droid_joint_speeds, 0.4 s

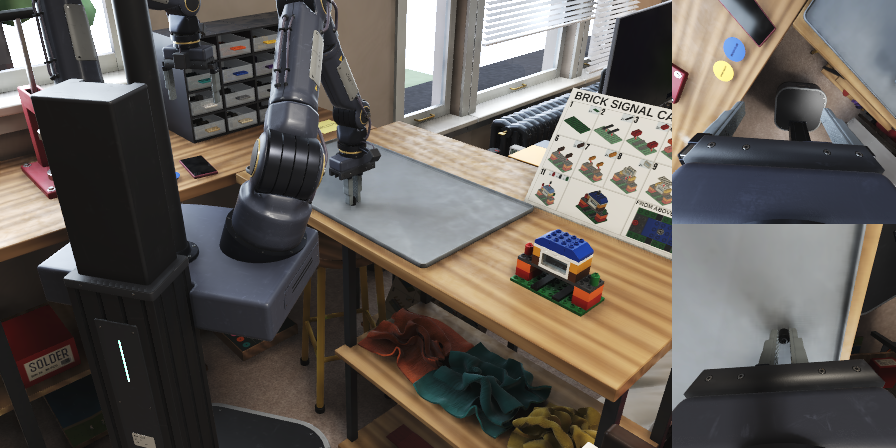R joints -26 52 -39 105 19 31 106, 459 -209 23, 0 0 -100, -84 55 0, 14. L joints -20 17 -9 98 -18 71 19, 433 187 268, 0 0 -100, 0 -100 0, 110. Torso joints 528. Base. Camera -863 -586 700, 84 27 -48, 29 -96 -3

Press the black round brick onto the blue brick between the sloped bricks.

[-0.02, -0.12, -0.07, 0.06, -0.05, 0.05, -0.04, 1.00, 0.00, 0.00, 0.00, 0.00, 0.00, 0.00, 0.00, 0.00, 0.000, 0.000, 0.000, 0.000]
